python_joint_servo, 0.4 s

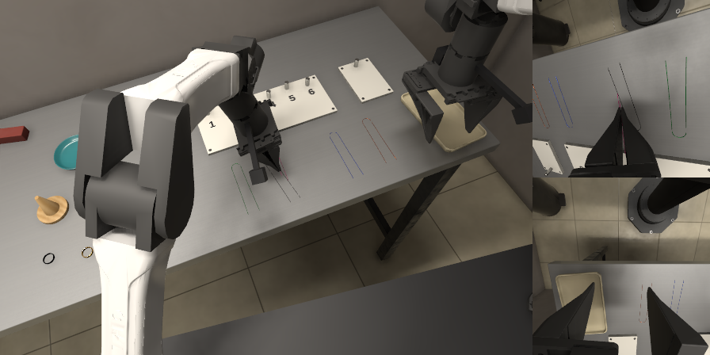R joints 4 22 90 71 88 2, 367 -269 105, -7 3 -100, -4 100 3, 75. L joints 27 44 72 56 73 30, 419 33 38, -3 -31 -95, -3 95 -31, 1. Camera 57 104 627, 50 -7 -86, -23 -97 -6
right.servo_j([0.076, 0.385, 1.579, 1.244, 1.537, 0.031])
right.gripper.move(0.075)
left.servo_j([0.480, 0.775, 1.265, 0.976, 1.275, 0.525])
left.gripper.move(0.001)

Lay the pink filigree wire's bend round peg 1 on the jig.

left.servo_j([0.291, 0.769, 1.282, 0.927, 0.995, 0.324])
left.gripper.move(0.000)
